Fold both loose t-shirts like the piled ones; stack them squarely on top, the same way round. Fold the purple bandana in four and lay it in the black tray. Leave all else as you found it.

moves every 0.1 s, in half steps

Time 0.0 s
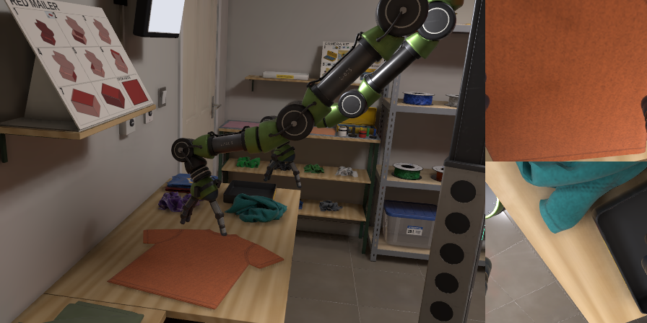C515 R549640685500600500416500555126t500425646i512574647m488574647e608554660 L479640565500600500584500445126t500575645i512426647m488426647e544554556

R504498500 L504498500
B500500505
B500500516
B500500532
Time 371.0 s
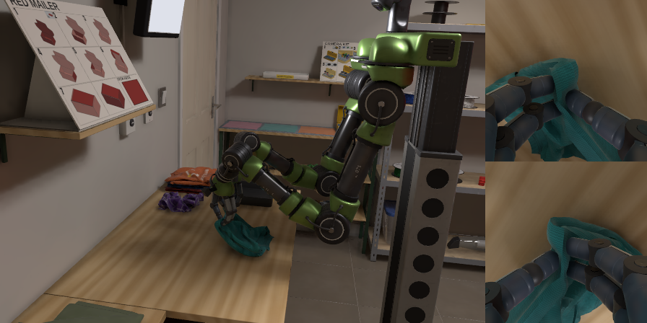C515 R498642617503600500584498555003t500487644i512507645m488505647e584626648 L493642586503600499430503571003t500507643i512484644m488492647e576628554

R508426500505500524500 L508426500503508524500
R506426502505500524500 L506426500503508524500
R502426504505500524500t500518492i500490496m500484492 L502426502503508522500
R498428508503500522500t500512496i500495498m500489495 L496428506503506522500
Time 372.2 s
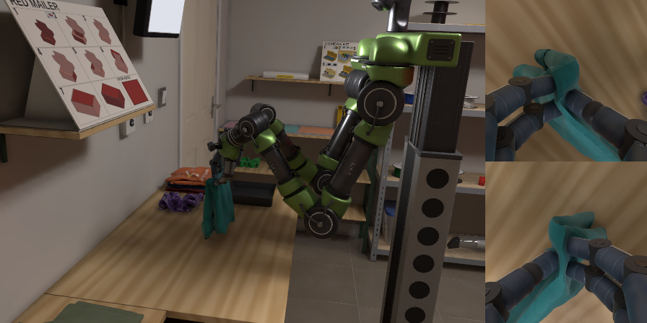C515 R490611625468594505580524555004t500486645i512508645m488505647e581624647 L485611593468594505443476578002t500508643i512484644m488492646e569626557

R465458545504500518500 L465458545502504518500
R463462549504500518500 L463462549502504518500
R461468551504500516500 L461468551502502516500
R461472553502500514500 L461472551502502514500
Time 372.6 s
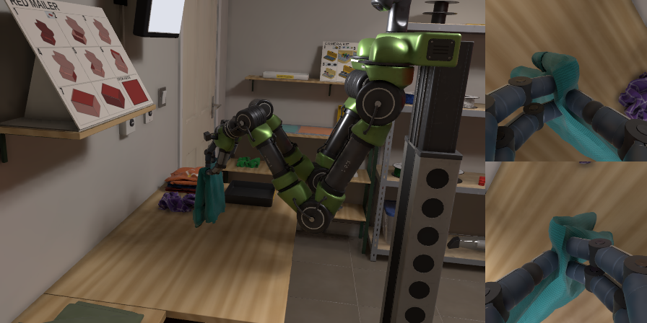C515 R484605632459591507577530556004t500486645i512508645m488505647e578623649 L479605601459591506446471579002t500508643i512484644m488492646e564624561

R463478551502502512500 L461480549502502512500
R467484545502500510500 L465484545502502510500
R473488537502500508500 L473490537502502508500m500517492
R479492527 L479492527
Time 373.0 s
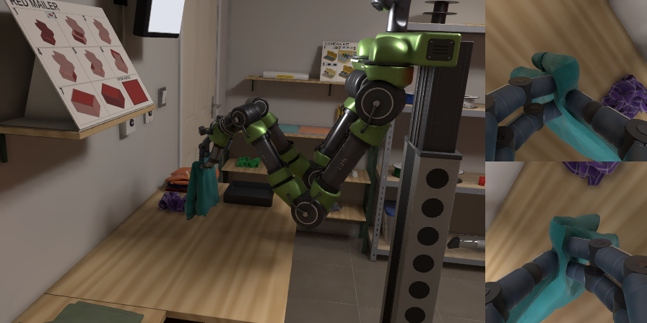C515 R478603638455589507576534556004t500486645i512508645m488505647e575622651 L474602607455589507448468579002t500508643i512484644m488492646e561622565

R490494518 L490496518
L494496508500500502500
R500498504 L500498502500500502500
Lt500488494i500504499m500513494
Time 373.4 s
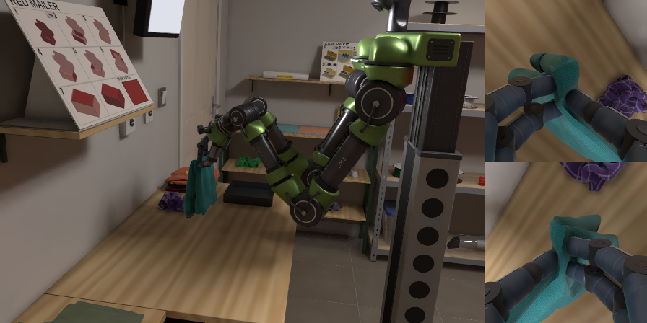C515 R477602641454588508575534556004t500486645i512508645m488505647e575622652 L472602610454588507449467580002t500508643i512484644m488492646e560621566

Lt500494498i500499501m500508497
hold
hold
Lt500493497
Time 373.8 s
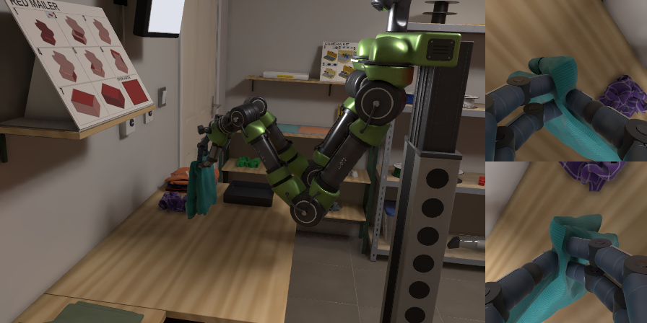C515 R477602641454588508575534556004t500486645i512508645m488505647e575622652 L472602610454588507449467580004t500508644i512482645m488492647e560621566

Lm500509496
Li500502499
hold
hold
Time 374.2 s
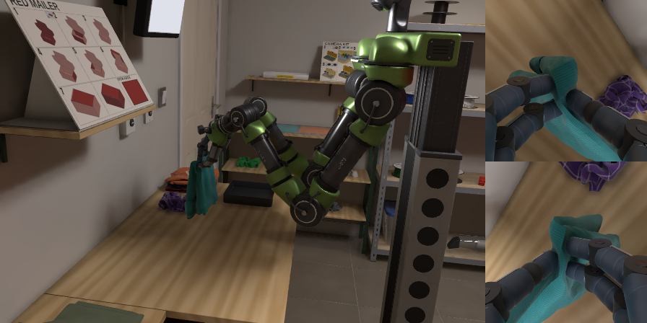C515 R477602641454588508575534556004t500486645i512508645m488505647e575622652 L472602610454588507449467580004t500508644i512482645m488492647e560621566

hold
hold
hold
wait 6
B500497500
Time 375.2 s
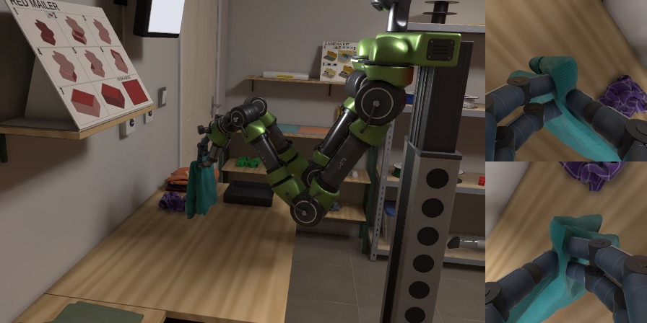C515 R477602641454588508575534556004t500486645i512508645m488505647e575622652 L472602610454588507449467580004t500508644i512482645m488492647e560621566

B500489500
B500478500
Rt500511496i500495498m500490496 B500467499
Rt500513495i500494498m500489495 B500458499
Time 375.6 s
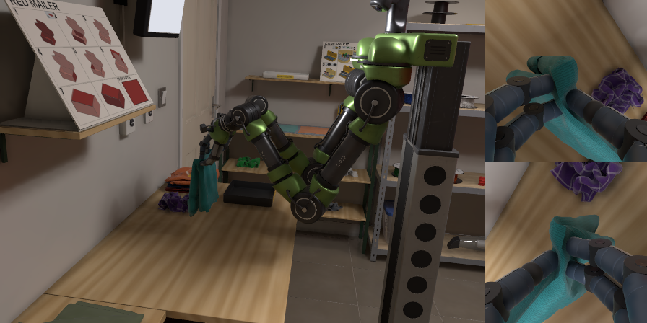C515 R478602651454588508575534556004t500486645i512508645m488505647e576622661 L474602620454588508449467580004t500508644i512482645m488492647e561621574

Rt500515493i500492497m500487494 B499449499
Rt500513494i500494497m500489494 B499442499
Rt500510496i500497499m500491496 B499437499
B500435499
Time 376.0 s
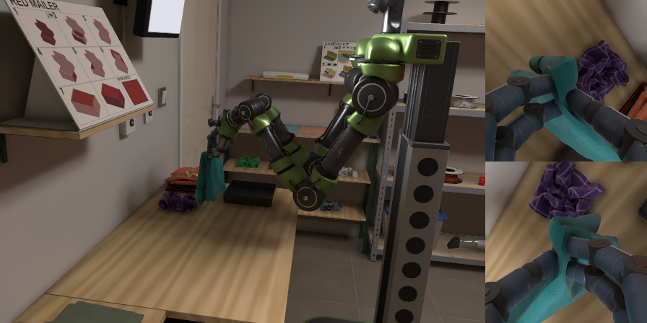C515 R483602677454588508576534556004t500486645i512508645m488505647e580622684 L478602646454588507450467580004t500508644i512482645m488492647e565621598

B500433499
B500433498
Ri500496498 B499435498
B499439499
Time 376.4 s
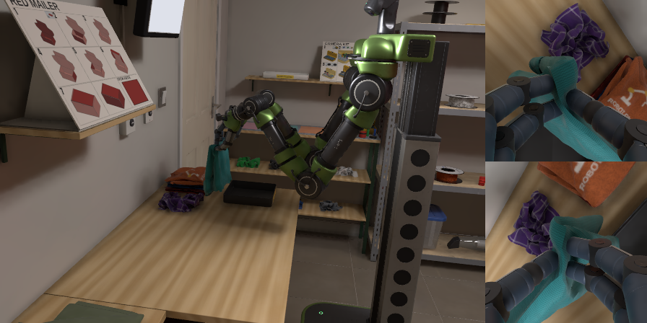C515 R488602706454588508576534555004t500486645i512508645m488505647e585622713 L483602675454588507450467580004t500508644i512482645m488492647e570621627

B500445499
Lt500491497m500510496 B500453499
Lt500493498m500509497 B500462499
Lt500492496m500510496 B500471500
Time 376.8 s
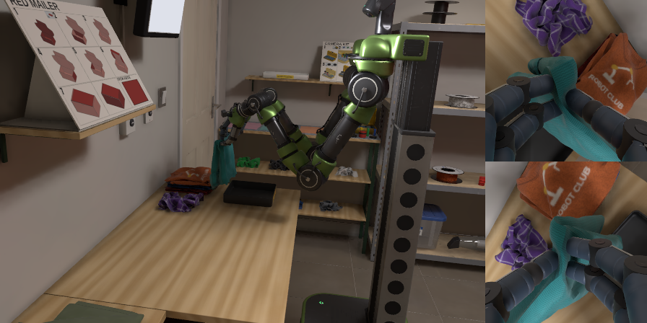C515 R491602725454588508576535555004t500486645i512508645m488505647e589622733 L486602694454588507450467580004t500508644i512482645m488492647e574621647

Lt500489495i500505499m500513495 B500482500
Lt500486493i500507498m500515493 B500492500
Lt500484492i500509497m500517492
Lt500482490i500510496m500518491
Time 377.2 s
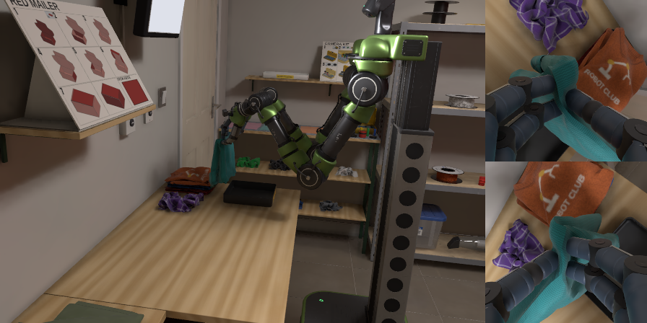C515 R492602728454588508576534555004t500486645i512508645m488505647e590622738 L487602697454588508450467580002t500507644i512484645m488492647e574621652

Lt500481490m500519491
Rt500511496i500495498m500490496 Lt500486493i500506498m500515493
Rt500510496i500496498m500491496 Lt500492497i500501500m500510496
Rt500512495i500494498m500489495
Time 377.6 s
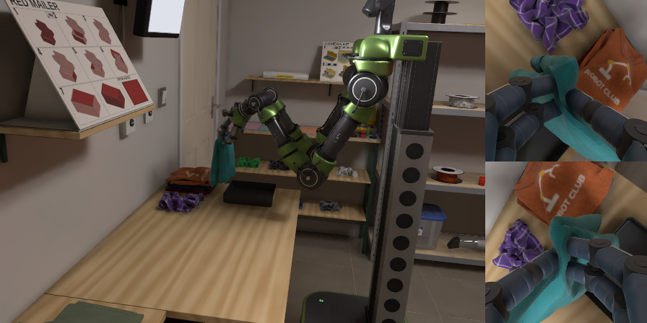C515 R492602728454588508576534555004t500486645i512508645m488505647e590622738 L487602697454588508450467580003t500508644i512483645m488492647e574621652

Rt500510496i500496499m500491496 Lt500492497i500501500
hold
hold
hold
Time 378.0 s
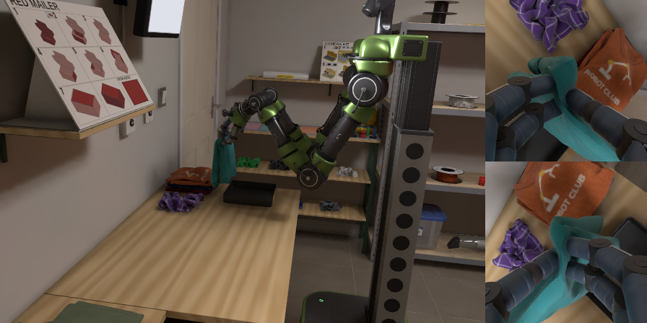C515 R492602728454588508576534555004t500486645i512508645m488505647e590622738 L487602697454588508450467580004t500508644i512482645m488492647e574621652

hold
hold
hold
hold
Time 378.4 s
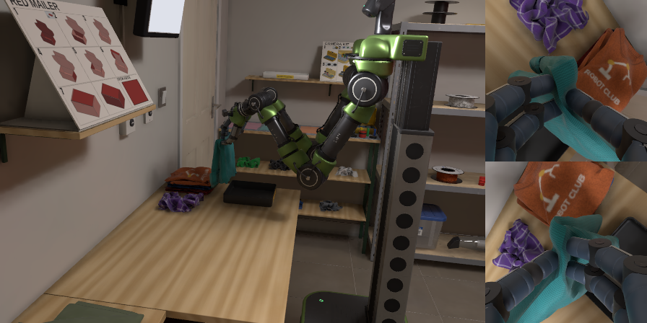C515 R492602728454588508576534555004t500486645i512508645m488505647e590622738 L487602697454588508450467580004t500508644i512482645m488492647e574621652

hold
hold
hold
hold
hold
